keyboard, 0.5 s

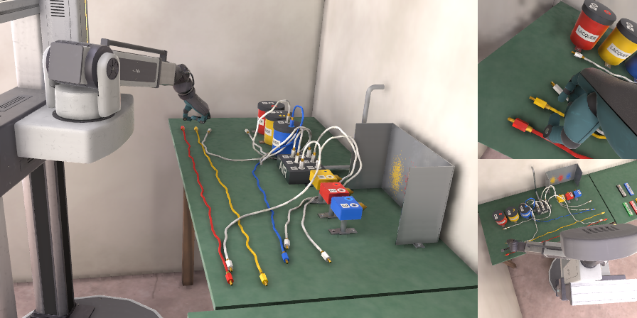R -136 674 1992, -23 95 23, 96 19 19, 8, tips 17 28 104, 18 67 105, 6 36 86, -9 31 78, -18 32 70. Base. Camera 1518, 2 38 93, 100 -5 0

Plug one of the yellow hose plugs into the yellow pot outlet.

> d5 f43 w24 x1
